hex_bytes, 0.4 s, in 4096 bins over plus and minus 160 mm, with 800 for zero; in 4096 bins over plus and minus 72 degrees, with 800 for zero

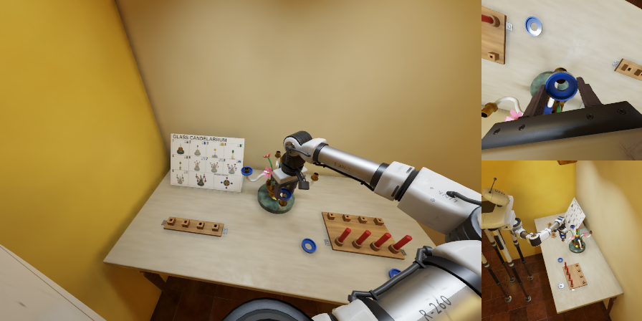R 166 477 408, -1 100 2, -91 0 -41, 56. Base. Camera 1485, 0 62 79, 100 0 0

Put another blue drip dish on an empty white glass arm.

8057F781E800800800940800800800
